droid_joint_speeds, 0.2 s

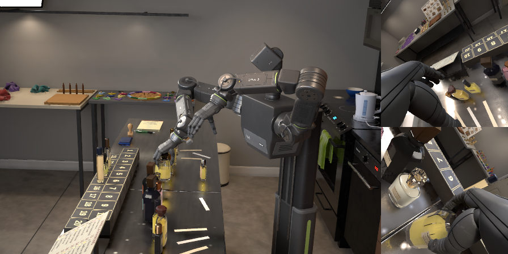R joints 107 56 -125 132 43 -72 91, 458 -216 1050, -1 -12 -99, 100 -8 0, 47, tips 12 11 105, 18 70 105, 3 71 105, -10 66 102, -23 66 92. L joints -18 136 44 123 102 -61 67, 448 171 1307, 0 0 -100, -100 0 0, 81, tips 13 10 103, 18 -89 104, 3 -89 105, -11 -90 102, -24 -88 86. Torso joints 839. Base. Camera 1114 1686 1810, -36 -89 -28, -93 37 2

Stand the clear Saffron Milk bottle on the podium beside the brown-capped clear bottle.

[0.08, 0.13, 0.01, -0.25, 0.14, 0.21, -0.34, 0.61, -0.001, -0.013, 0.007, 0.004, 0.003, 0.000, 0.000, 0.000, 0.000, 0.000, 0.000, 0.000, 0.000, 0.000, 0.000, 0.00, 0.00, 0.00, 0.00, 0.00, 0.00, 0.00, 0.00, 0.000, 0.000, 0.000, 0.000, 0.000, 0.000, 0.000, 0.000, 0.000, 0.000, 0.000, 0.000, 0.000, 0.000, 0.000, 0.000, 0.000, 0.000, 0.00]
